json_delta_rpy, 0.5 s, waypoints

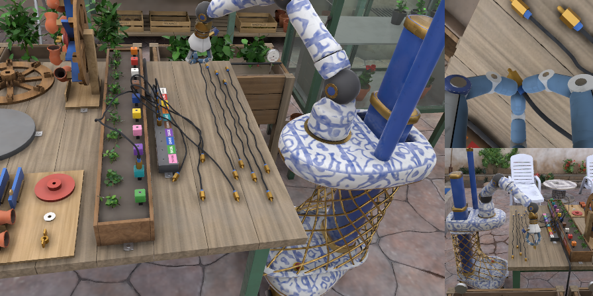R 426 -515 67, 4 -32 -95, -12 94 -33, 9, tips 0 -11 130, 12 6 132, -12 6 132. Base. Camera 703 930 805, -22 -74 -63, -97 22 9

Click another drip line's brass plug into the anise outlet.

{"arm": {"position": {"x": 11.2, "y": 18.2, "z": 9.7}, "rotation": {"roll": 2.3, "pitch": -2.3, "yaw": -7.2}, "grip": 0.00, "thumb": {"thumb_x": 0.0, "thumb_y": 2.9, "thumb_z": -0.9}, "index": {"index_x": -10.5, "index_y": -5.0, "index_z": -7.5}, "middle": {"middle_x": 10.5, "middle_y": -4.9, "middle_z": -7.6}}, "base": {"forward": 0.1, "left": 0.0, "turn_left": 0.0}}
